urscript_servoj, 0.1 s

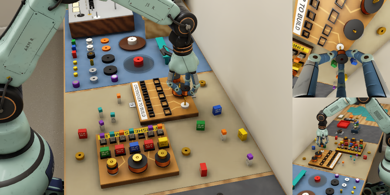R joints -6 22 94 -3 50 8, 512 47 92, 7 -2 -100, 100 0 7, 24, tips 0 -20 146, 18 10 147, -17 10 146. Torso joints 162. Base. Camera 224 -832 809, 14 77 -63, 98 -21 -5
servoj([-0.1023, 0.3818, 1.6357, -0.0570, 0.8642, 0.1353])
rq_move(212)
set_thumb([0.000, -0.020, 0.146])
set_index([0.018, 0.010, 0.147])
set_middle([-0.017, 0.010, 0.146])
set_torso([0.162])
set_base([0.000, 0.000, 0.0000])

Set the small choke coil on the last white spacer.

servoj([-0.0905, 0.3944, 1.6224, -0.0270, 0.8794, 0.1056])
rq_move(238)
set_thumb([0.000, -0.004, 0.139])
set_index([-0.003, -0.002, 0.134])
set_middle([0.002, 0.000, 0.135])
